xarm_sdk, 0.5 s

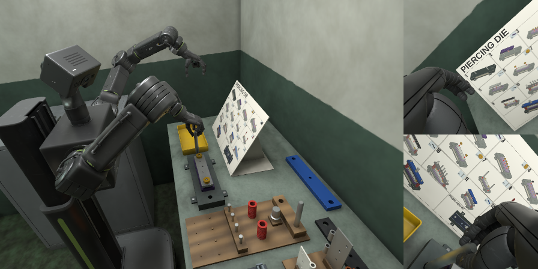R 441 93 150, 0 -1 -100, 100 0 0, 8, tips 13 28 104, 20 48 105, 5 49 105, -9 35 47, -18 35 43. L 500 329 334, 0 0 -100, -100 0 0, 65, tips 13 0 104, 20 -78 105, 5 -78 105, -8 -34 56, -18 -33 50. Base. Camera 357 -743 680, 11 83 -54, 98 -19 -9
right.set_servo_cartesian([440.6, 92.9, 149.7, 179.9, 0.4, 90.3])
right.set_gripper_position(88)
right.move_thumb(12.7, 27.5, 104.5)
right.move_index(19.7, 47.5, 104.8)
right.move_middle(5.5, 49.5, 104.9)
right.move_ring(-8.8, 35.3, 47.0)
right.move_little(-18.3, 34.9, 42.9)
left.set_servo_cartesian([500.1, 328.7, 334.2, 179.9, -0.1, -90.2])
left.set_gripper_position(686)
left.move_thumb(12.6, -0.5, 104.4)
left.move_index(20.4, -78.2, 105.2)
left.move_middle(5.0, -78.0, 105.0)
left.move_ring(-8.5, -33.7, 55.5)
left.move_little(-17.9, -32.9, 50.0)
base.move(0.0, 0.0, 0.0)

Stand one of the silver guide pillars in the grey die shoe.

right.set_servo_cartesian([441.2, 93.5, 134.8, 179.5, 0.7, 90.3])
right.set_gripper_position(0)
right.move_thumb(13.9, 41.4, 99.2)
right.move_index(18.9, 41.0, 102.8)
right.move_middle(5.1, 42.5, 101.8)
right.move_ring(-8.9, 35.5, 46.8)
right.move_little(-18.0, 34.9, 42.8)
left.set_servo_cartesian([500.0, 328.9, 334.2, 179.9, -0.1, -90.1])
left.set_gripper_position(687)
left.move_thumb(12.7, 0.1, 104.4)
left.move_index(20.4, -78.9, 105.1)
left.move_middle(5.1, -77.9, 105.1)
left.move_ring(-8.6, -33.6, 54.9)
left.move_little(-17.4, -33.0, 49.3)
base.move(0.0, -0.1, 0.0)
